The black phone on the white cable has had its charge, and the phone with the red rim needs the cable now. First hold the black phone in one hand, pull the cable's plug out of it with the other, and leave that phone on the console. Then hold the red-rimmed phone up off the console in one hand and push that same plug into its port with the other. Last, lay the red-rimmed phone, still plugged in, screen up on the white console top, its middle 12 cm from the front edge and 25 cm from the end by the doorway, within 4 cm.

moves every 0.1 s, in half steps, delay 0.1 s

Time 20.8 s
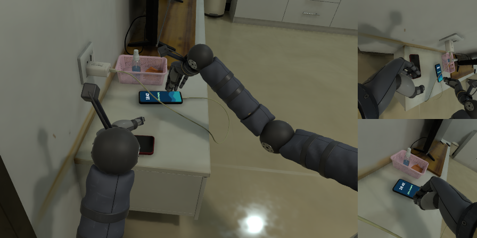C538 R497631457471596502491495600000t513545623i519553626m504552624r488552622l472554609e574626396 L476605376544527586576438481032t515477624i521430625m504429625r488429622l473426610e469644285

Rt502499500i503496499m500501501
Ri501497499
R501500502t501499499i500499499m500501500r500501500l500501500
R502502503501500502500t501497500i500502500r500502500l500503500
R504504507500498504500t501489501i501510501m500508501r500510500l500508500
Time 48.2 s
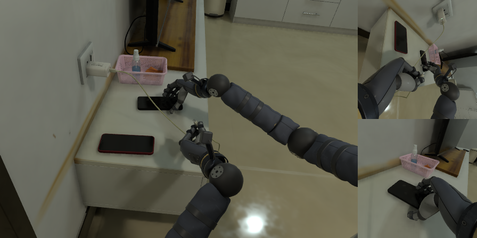C538 R498648461446584498472484595080t515499624i521594625m504594625r486596622l473593608e600636403 L520627402529502596585454475000t525457623i521444627m504454624r489458618l473451609e488657296

R500492500t500495500i500505500m500505500r500509499l499507497
R498490501t500495500i500506500m500506500r501504500l499507497
R501492506498502501500t500494500i500506500m500506500r501502500l499507497
R505496513497504499500t500496500i500504500m500505500r501501501
R508498518497506499500
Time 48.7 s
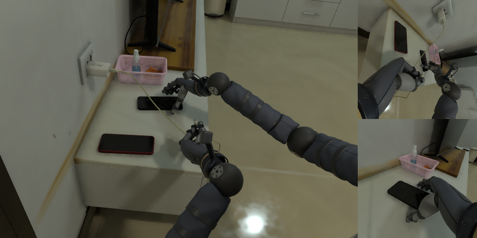C538 R499646462446584498473485595095t515492624i522603625m504602626r487603621l472601604e599635403 L520627402529502596585454475000t525457623i521444627m504454624r489458618l473451609e488657296

R509498523497506499500t500499500
R509502523497508499500
R507506519498506501500
R504514511
R503518505500502500500
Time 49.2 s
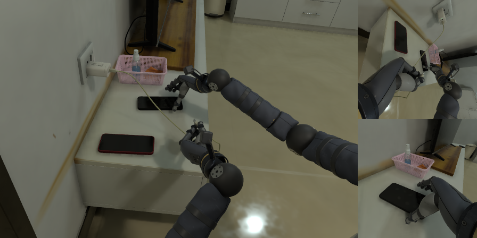C538 R501647467446584499478487597096t515490624i521602626m504604626r487605622l472601604e598634404 L520627402529502596585454475000t525457623i521444627m504454624r489458618l473451609e488657296

R501518502
R500514500
hold
hold
hold
Rt500508501i500497500m500495500r500495500l500495503
